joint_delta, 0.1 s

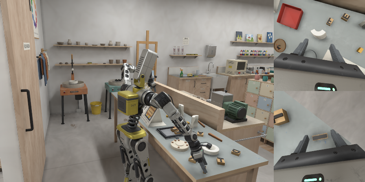R joints 58 130 -113 107 -117 15 55, 96 -662 32, 29 -39 -88, -80 -60 0, 72. L joints -28 133 15 96 -78 47 23, 532 415 255, 48 19 -86, -5 -97 -25, 70. Torso joints 473. Base. Camera -835 -1272 745, 54 81 -23, 83 -55 2

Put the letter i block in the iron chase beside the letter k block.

R498500501500501500499469
